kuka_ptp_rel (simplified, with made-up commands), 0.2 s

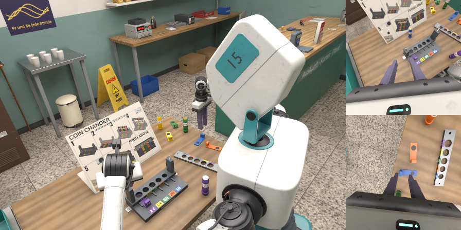R joints 88 72 -84 95 -89 96 -149, 437 -428 101, -4 1 -100, 12 99 0, 37. L joints 75 66 -46 124 -88 86 16, 450 212 242, 42 -35 -84, -65 -76 0, 44. Torso joints 315. Base. Camera -29 600 878, 46 -71 -53, -86 -51 -6

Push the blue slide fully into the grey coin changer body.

R: PTP_REL {A1 -2.79, A2 1.14, A3 -0.79, A4 -0.03, A5 -1.86, A6 -4.78, A7 -4.49}
R: GRIP(35.0)
